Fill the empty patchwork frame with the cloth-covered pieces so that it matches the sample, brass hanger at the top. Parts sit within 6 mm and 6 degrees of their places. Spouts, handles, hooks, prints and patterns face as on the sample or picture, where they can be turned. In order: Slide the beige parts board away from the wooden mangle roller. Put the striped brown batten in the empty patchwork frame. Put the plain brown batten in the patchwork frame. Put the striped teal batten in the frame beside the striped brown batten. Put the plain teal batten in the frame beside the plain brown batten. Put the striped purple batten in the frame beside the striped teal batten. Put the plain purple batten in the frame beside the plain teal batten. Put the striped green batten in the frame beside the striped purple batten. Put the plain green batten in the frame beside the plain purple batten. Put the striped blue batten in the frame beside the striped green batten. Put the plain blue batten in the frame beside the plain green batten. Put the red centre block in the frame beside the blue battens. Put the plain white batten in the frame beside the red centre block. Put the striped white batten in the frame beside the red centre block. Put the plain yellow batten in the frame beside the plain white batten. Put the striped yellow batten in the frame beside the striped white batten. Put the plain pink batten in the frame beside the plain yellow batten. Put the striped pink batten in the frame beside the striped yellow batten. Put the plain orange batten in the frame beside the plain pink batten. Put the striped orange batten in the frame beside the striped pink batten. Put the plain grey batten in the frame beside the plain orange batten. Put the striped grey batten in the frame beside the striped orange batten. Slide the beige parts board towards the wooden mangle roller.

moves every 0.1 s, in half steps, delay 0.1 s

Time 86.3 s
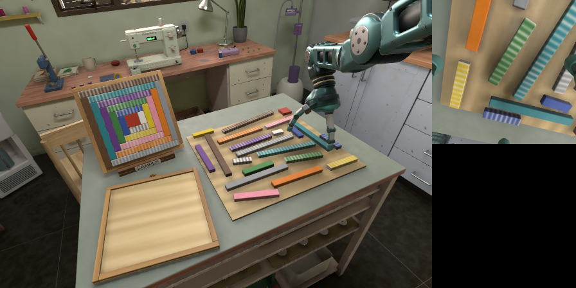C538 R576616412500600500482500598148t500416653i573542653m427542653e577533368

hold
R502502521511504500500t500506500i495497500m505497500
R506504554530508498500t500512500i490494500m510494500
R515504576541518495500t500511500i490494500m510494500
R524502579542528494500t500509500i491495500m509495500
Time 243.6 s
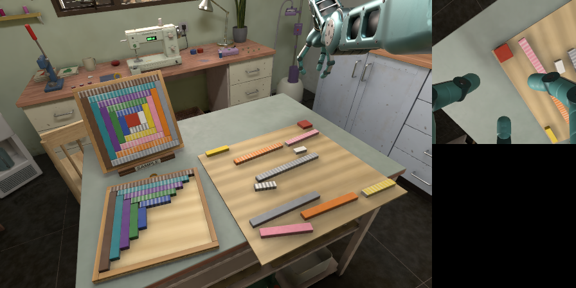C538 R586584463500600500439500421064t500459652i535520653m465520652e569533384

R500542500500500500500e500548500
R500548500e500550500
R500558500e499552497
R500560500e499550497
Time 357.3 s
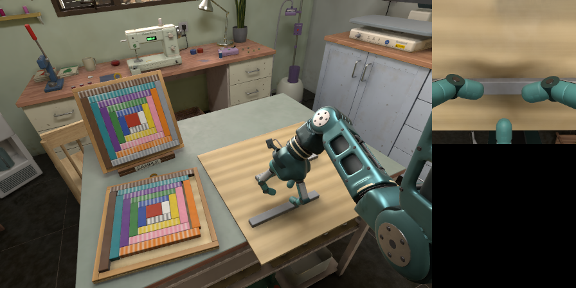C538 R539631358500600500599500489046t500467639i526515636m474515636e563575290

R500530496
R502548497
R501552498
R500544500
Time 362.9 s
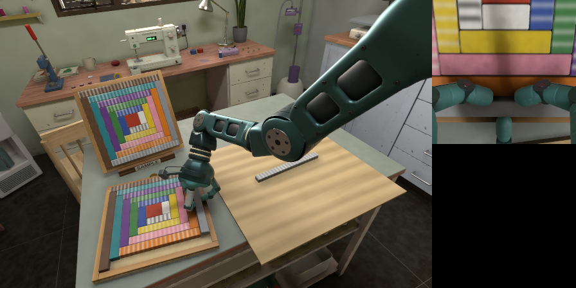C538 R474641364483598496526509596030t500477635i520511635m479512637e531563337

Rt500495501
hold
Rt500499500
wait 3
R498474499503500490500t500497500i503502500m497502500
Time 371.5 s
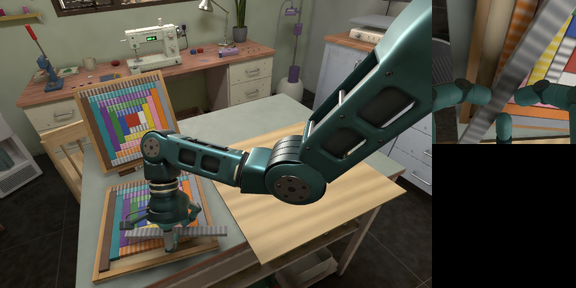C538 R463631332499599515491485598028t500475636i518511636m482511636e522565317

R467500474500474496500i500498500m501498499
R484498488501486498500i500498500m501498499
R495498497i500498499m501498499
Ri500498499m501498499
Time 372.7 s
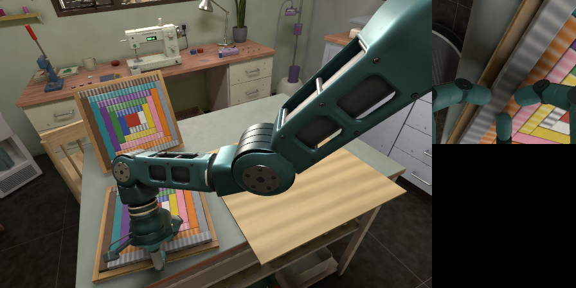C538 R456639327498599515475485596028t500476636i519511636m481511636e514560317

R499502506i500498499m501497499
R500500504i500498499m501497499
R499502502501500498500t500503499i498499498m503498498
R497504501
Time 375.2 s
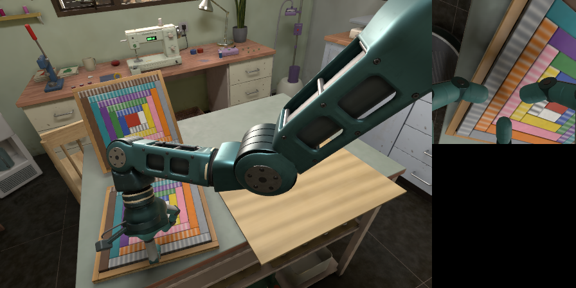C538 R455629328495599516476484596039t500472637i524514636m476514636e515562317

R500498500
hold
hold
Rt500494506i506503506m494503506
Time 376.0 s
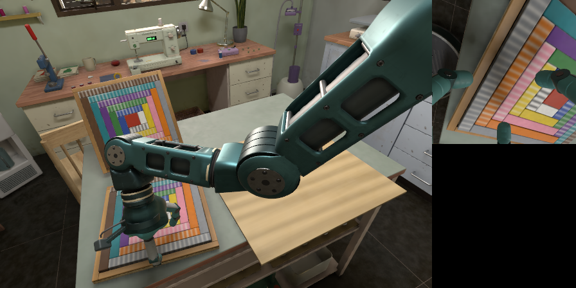C538 R455628328496599516476483595096t500443653i549528653m451528653e516562317

Rt500480498i518510498m482510498
hold
hold
hold
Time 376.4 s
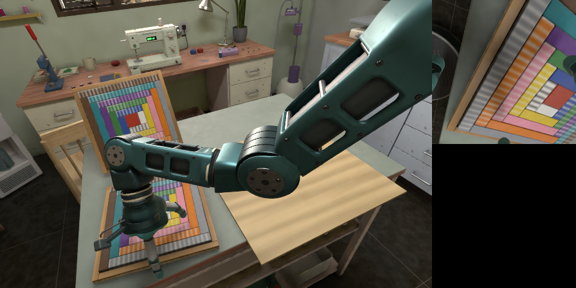C538 R455628328496599516476483595148t500416653i572542652m428542653e516562317

hold
hold
R500490500e500488500
R500474500e500472500
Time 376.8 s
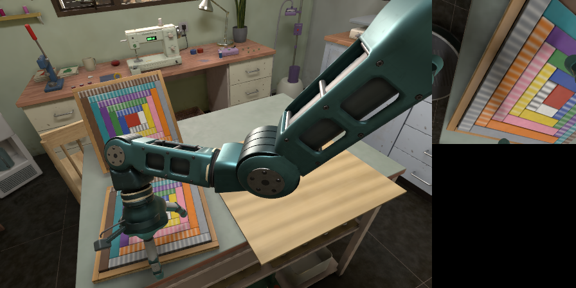C538 R455628328496599516476483595148t500416653i573542652m427542652e516562317

R500458500e500458500
R500454500e500454500
R500462500e500460500
R500478500e500476500
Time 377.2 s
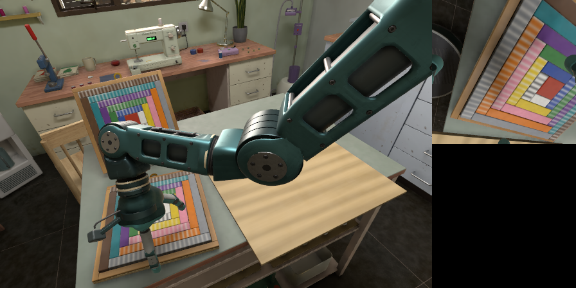C538 R455619328495599516476483595148t500416653i573542652m427542652e516553317

hold
R500500500
hold
hold
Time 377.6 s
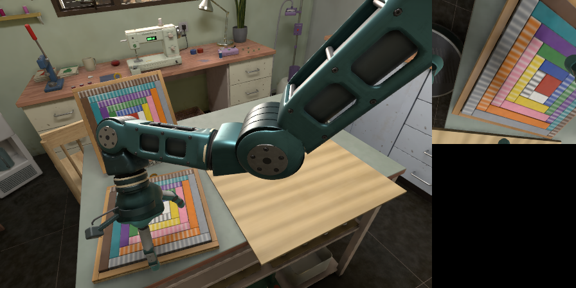C538 R455618328496599516476483595148t500416653i573542652m427542652e516552317

R505500515500504500500t500501500i499499500m501499500
R512502535497510501500t500507500i494496500m506497500
R523504560496518502500t500512500i489494500m511494500
R533506579495522501500t500511500i490494500m510494500
R545508593494528503500t500509500i491495500m510494500
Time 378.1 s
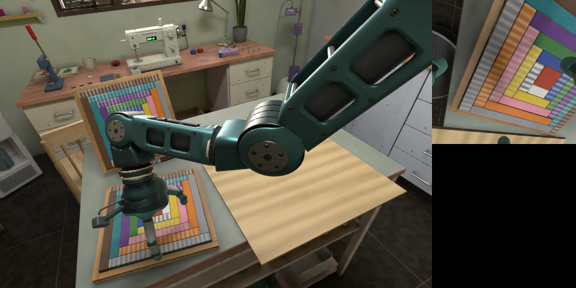C538 R458619336496599515484485598132t500425653i564537653m436537653e519553322

R554508598494530503500t500506500i496498500m504498500
R564508597494532503500t500505500i496498500m503498500
R569508596495532501500t500496500i496498500m504498500
R577508591495534501500t500499501i491495501m509495501
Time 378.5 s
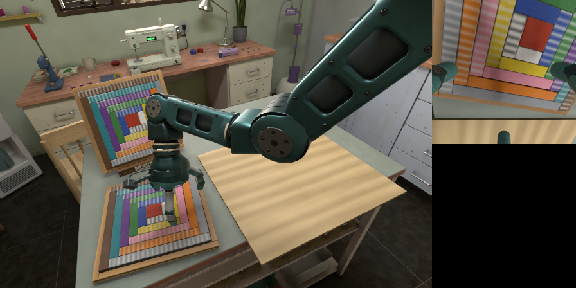C538 R469620356497599510506490599117t500433653i558534653m442534653e527554330

R582508585496534500500t500501500i499500500m501500500
R586508578496534500500i498499500m501499500
R590510571497532501500t500503499i504502499m496502499
R596510565497534501500
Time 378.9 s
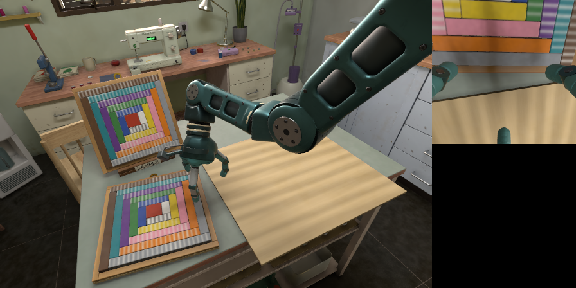C538 R486622372498600507529494595111t500433653i554531653m446531653e536556336

R602510559497534501500
R606508552497534501500
R608510542496534500500
R611510532496536500500
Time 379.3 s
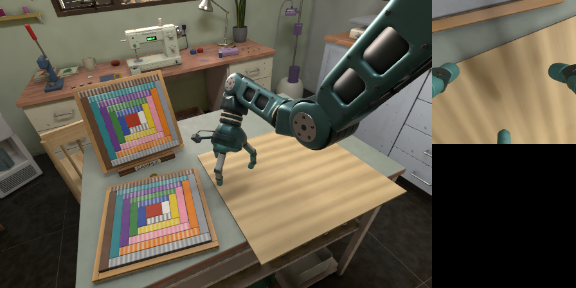C538 R507624384498600505551497586114t500434653i557533652m443533652e547558337

R613510524498536499500
R615510516498536499500
R616510507498536499500
R617510498498538499500
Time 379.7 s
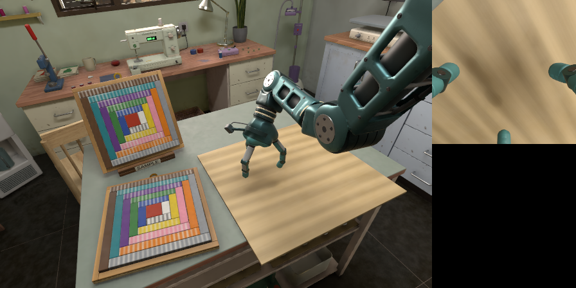C538 R531626389499600503571499570114t500434653i557533652m443533652e557561334

R616510487498538499500
R613510478498538499500
R611510468498538499500
R607512456499540497500
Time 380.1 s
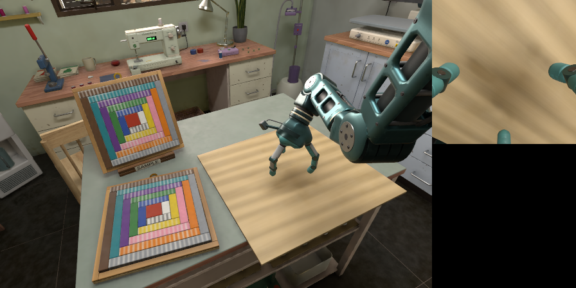C538 R551628386499600502586500552114t500434653i557533652m443533652e563563329

R603512446499540497500
R595512437498540499500
R589512431498540499500
R579512423498542499500
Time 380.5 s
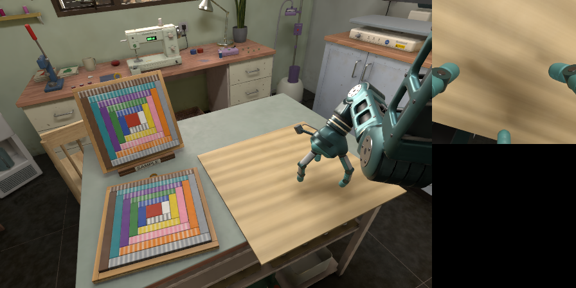C538 R575631374499600501598501522114t500434653i557533652m443533652e567565316

R569512417499542497500
R557512413499540497500
R548512410499540497500
R536512406498540499500
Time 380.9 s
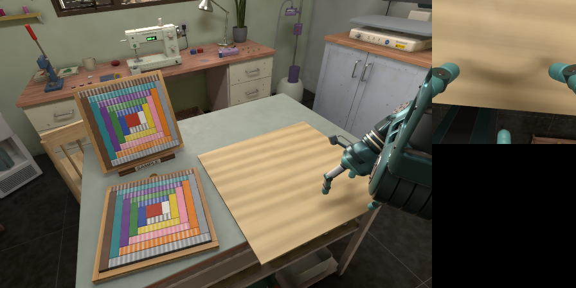C538 R587633359499600501600501496114t500434653i557533652m443533652e565566307

R525512406498540499500
R512510412498538499500
R503510423498534499500
R499508442498526499500
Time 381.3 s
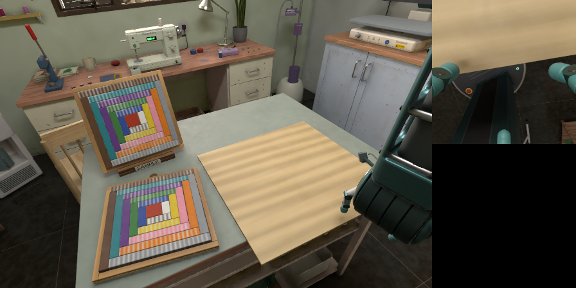C538 R593635341499600501595501469114t500434653i557533652m443533652e555566299

R498506460498516499500
R498502480498508499500
hold
hold
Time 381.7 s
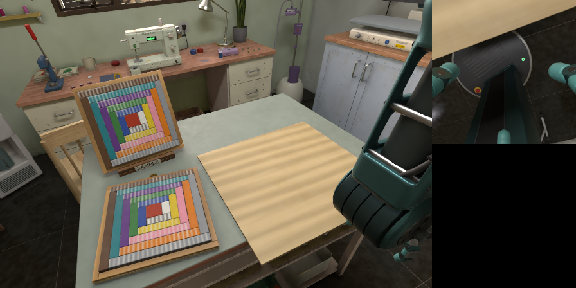C538 R592636331499600501590501456114t500434653i557533652m443533652e549565298

hold
R502514501498500499500
R500528500
R500530500
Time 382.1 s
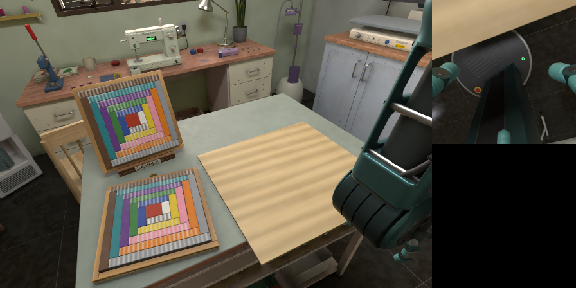C538 R593638332500600500590500456114t500434653i557533652m443533652e550565298

R500522500
R500516500
R500512500
R496506507
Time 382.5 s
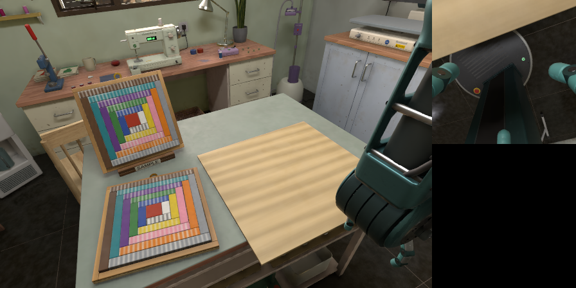C538 R593642331500600500590500456114t500434653i557533652m443533652e550566298

R493502517
R491500520
R490500522
R488500532501500498500
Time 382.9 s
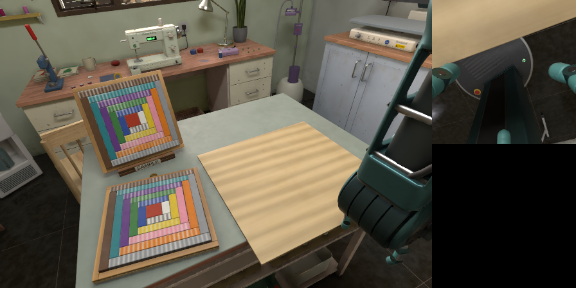C538 R591643334500600499590500456112t500437653i557533652m443533652e551566298

R483500546t500495499
R479502560t500490499
R473502566t500488499
R472502567t500487499
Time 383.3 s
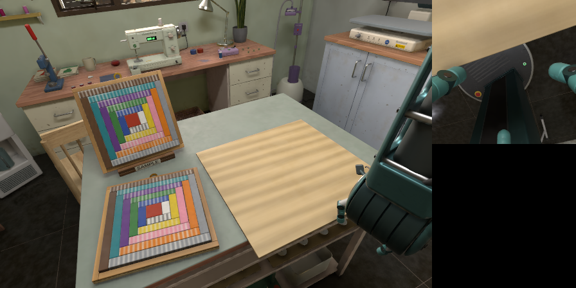C538 R588643342500600499590499457109t500443652i557533652m443533652e554566297

R472502567t500485499
R471502569t500484499
R472502567t500484498
R474502564t500483498
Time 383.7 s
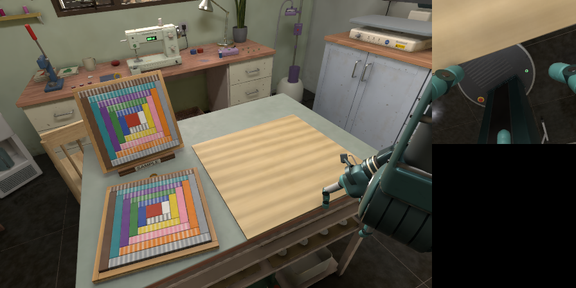C538 R582643354500600499590499457112t500438653i557533652m443533652e558566299

R477502556t500486498
R483500546
R487500534
R494496518t500491499
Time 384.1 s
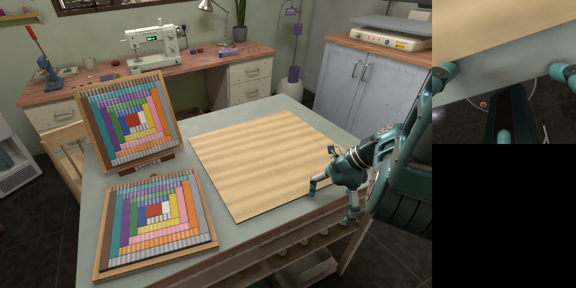C538 R579643362500600499590499457116t500432652i557533652m443533652e561566302

R499490506
R503472495t500496499
R505460491t500499500
R502468492t500506501
